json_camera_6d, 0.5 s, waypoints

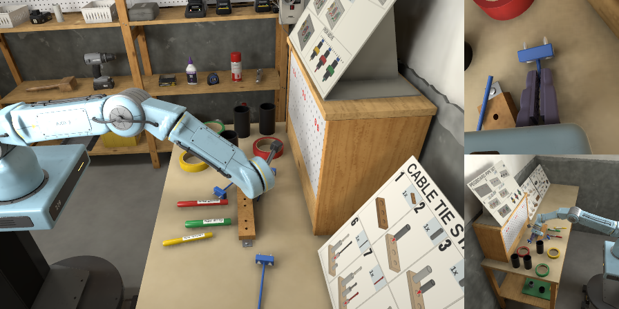R 102 65 989, 26 6 96, 94 21 -26, 3. Camera 643, -5 -82 -57
{"arm": {"position": [0.102, 0.065, 0.989], "rotation": [0.214, -0.977, -0.001, 0.942, 0.207, -0.263], "gripper": 0.003}}

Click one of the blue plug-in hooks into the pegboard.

{"arm": {"position": [0.095, -0.058, 0.918], "rotation": [0.587, -0.808, -0.048, 0.645, 0.502, -0.576], "gripper": 0.000}}
